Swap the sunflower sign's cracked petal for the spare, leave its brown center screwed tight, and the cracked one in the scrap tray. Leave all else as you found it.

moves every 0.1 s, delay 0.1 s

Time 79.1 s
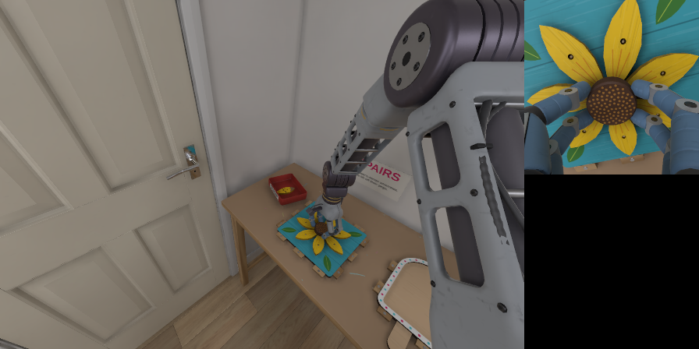C537 R554647366500600500463500593042t518471646i518529647m482529647r482471647e552505316 E515537

R500501500500556500500t500530488i500458480m500458480r500542479
R500500500501556500500t500526490i500463483m500463483r500538482
R500500500501556500500t500522492i500468486m500468487r500533486
R500500500500556501500t500519494i500472489m500472490r500529489
R500500500500550501500t499516495i500474490m500475491r500527490
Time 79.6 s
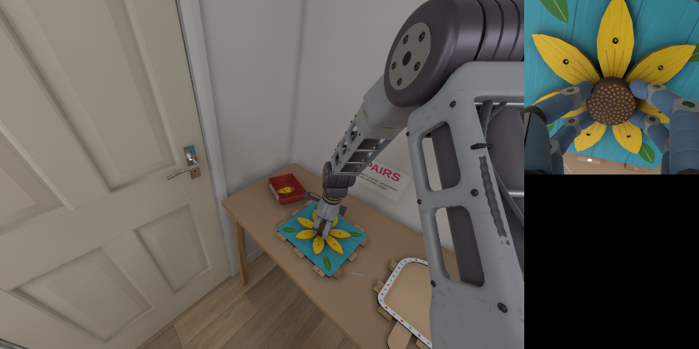C537 R554647366500600500561500579037t519473645i518526646m482526646r482473646e552505316 E515537

R500500500500542500500t499515495i500476491m500477492r500525491
R500500500500536500500t499514496i500477492m500478493r500524492
R500500500500531500500i500478492m500479493r500523492
R500500500500529500500
R500500500500529500500t499514496i500479493
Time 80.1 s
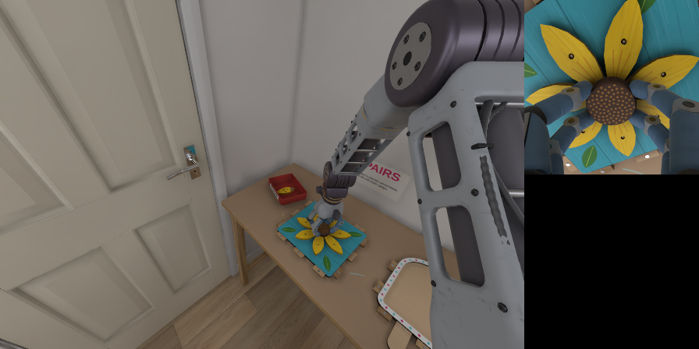C537 R554647366500600500598500520037t519473646i518526646m482526646r482473646e553505316 E515537

R500500500500530500500r500522493
R500501500500530500500
R500501500500530500500t500514496m500480494
R500501500500530500500
R500501500500531500500
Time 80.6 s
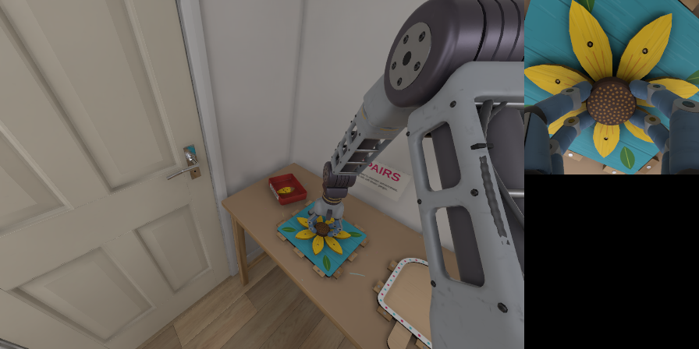C537 R554647367500600501594500467037t519473646i518526646m482526646r482473646e553505316 E515537

R500501500500530500500i501481494r501521493
R500501500500520500500
hold
Rt499517495i501475492m501481494r501519494
hold
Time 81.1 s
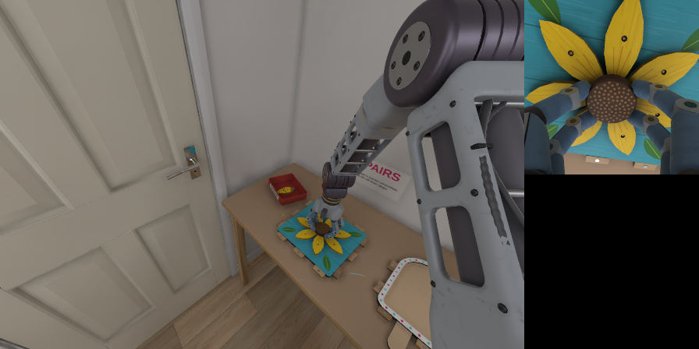C537 R554648366500600500579500439041t519471646i518528646m482525646r482476645e552505315 E515537

Rt500513497i501481495m501486496r501514496
R502500502t500505499i500493499m500495499r500505499
R502500502500503500500t501500500i500501500m500501500r500499500
Rt500499500
Ri500501500
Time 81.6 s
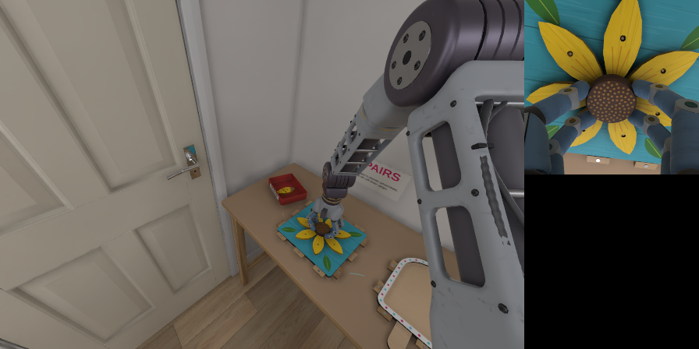C537 R554647366500600500578500438044t519470646i518530646m482526646r482474646e552505315 E515537

R501500501t500499500m500500499r500500499
R501498501t500497500i500503500m500502500r500498500
R501491502t500493500i500507500m500509500r500491500
R501484502t500490500i500510500m500515501r500486501
R500478503503499500500t500489500i500511500m500518500r500483500
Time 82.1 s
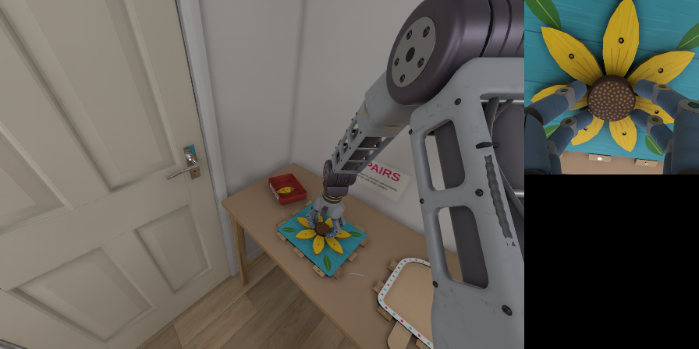C537 R554645366500600500577500437054t519464646i518534646m482532646r482468646e552504315 E515537

R500475506508499499500t500489500i500512500m500514500r500487500
R500474511516500499500t500489500i500512500m500511500r500489500
R501475515523500499500t500489500i500512500m500509500r500490500
R502472513527500499500t499489500i500512500m500510500r500489500
R501468507527500499500i500508500r500492500
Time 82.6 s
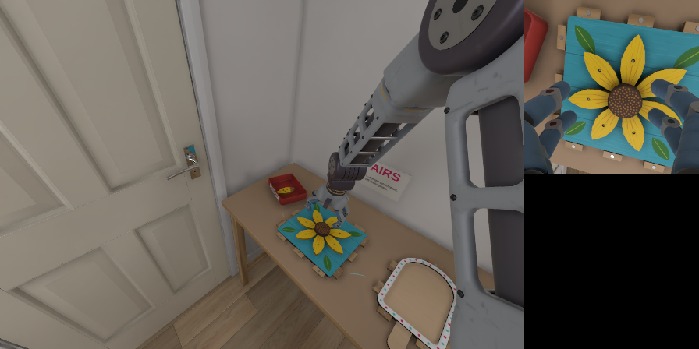C537 R555631373501596528578516440089t519447647i518552647m482552646r482448646e552494304 E515537

R500462496527500499500t500497500m500505500
R500460487525500499500
R500465481519500499500
R500475481513500499500
R500487488507500499500
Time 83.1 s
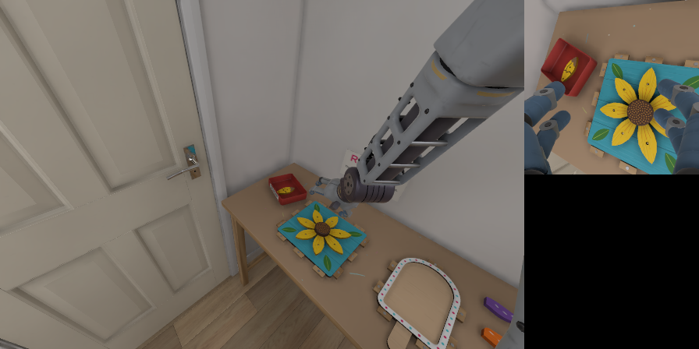C537 R555612369503576565578539451100t519442647i518558647m482558647r482442646e551481286 E515537

hold
hold
hold
hold
hold
